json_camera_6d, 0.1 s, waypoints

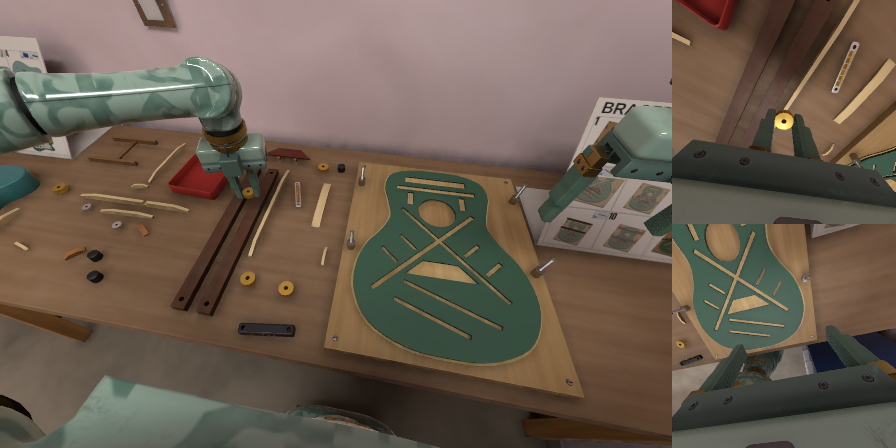R 317 -9 311, 0 62 79, 98 14 -11, 110. L -185 -70 554, 0 61 79, 99 -10 7, 24. Base. Head 10 52. Camera 1360, 0 -62 -79
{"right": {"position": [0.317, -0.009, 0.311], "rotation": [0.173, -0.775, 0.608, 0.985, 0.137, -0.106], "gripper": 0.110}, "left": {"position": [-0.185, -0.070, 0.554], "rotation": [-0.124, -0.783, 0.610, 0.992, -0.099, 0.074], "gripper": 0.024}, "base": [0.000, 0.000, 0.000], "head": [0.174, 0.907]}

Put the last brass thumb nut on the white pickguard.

{"right": {"position": [0.317, -0.009, 0.310], "rotation": [0.173, -0.776, 0.607, 0.985, 0.136, -0.107], "gripper": 0.110}, "left": {"position": [-0.241, -0.069, 0.553], "rotation": [-0.590, -0.636, 0.497, 0.808, -0.467, 0.360], "gripper": 0.000}, "base": [0.000, 0.000, 0.000], "head": [0.173, 0.908]}
